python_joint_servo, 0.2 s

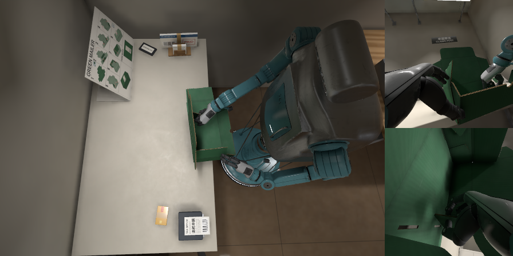R joints 4 11 -32 102 -4 -46 -35, 454 -94 26, 55 -30 -78, 49 87 1, 0, tips 15 35 106, 22 48 106, 6 48 64. L joints -33 -3 6 99 134 -47 -112, 304 138 73, 66 -62 -43, -62 -10 -78, 83, tips 14 1 124, 20 -99 125, 4 -94 125. Torso joints 383. Base. Camera 520 364 1218, -3 -32 -95, -100 2 3
right.servo_j([0.076, 0.194, -0.557, 1.785, -0.067, -0.801, -0.617])
right.gripper.move(0.000)
right.move_thumb(0.015, 0.035, 0.106)
right.move_index(0.022, 0.048, 0.106)
right.move_middle(0.006, 0.048, 0.064)
left.servo_j([-0.570, -0.056, 0.110, 1.733, 2.330, -0.826, -1.951])
left.gripper.move(0.083)
left.move_thumb(0.014, 0.001, 0.124)
left.move_index(0.020, -0.099, 0.125)
left.move_middle(0.004, -0.094, 0.125)
torso.move(0.383)
base.move(0.000, 0.000, 0.000)

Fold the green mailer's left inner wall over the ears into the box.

right.servo_j([0.077, 0.198, -0.557, 1.751, -0.057, -0.769, -0.615])
right.move_thumb(0.018, 0.044, 0.101)
right.move_index(0.021, 0.044, 0.103)
right.move_middle(0.006, 0.046, 0.064)
left.servo_j([-0.563, -0.062, 0.079, 1.722, 2.372, -0.803, -1.983])
left.gripper.move(0.082)
left.move_thumb(0.015, 0.001, 0.124)
left.move_index(0.021, -0.095, 0.126)
left.move_middle(0.004, -0.095, 0.125)
